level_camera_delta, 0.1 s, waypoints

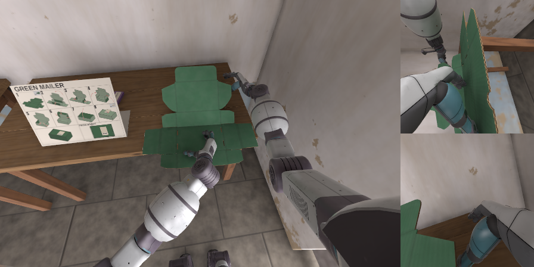R 145 664 822, -79 54 29, 20 -22 96, 119, tips 22 -13 152, 30 130 153, 6 131 155. L -18 727 441, -57 58 59, -68 6 -73, 119, tips 17 11 152, 28 -128 154, 6 -130 154. Base. Camera 743, 0 82 57, 100 0 0

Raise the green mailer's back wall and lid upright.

R467501498500500500500i500500500m500500500 L498504500499500500500t504502500i502499500m500501500 B500500500
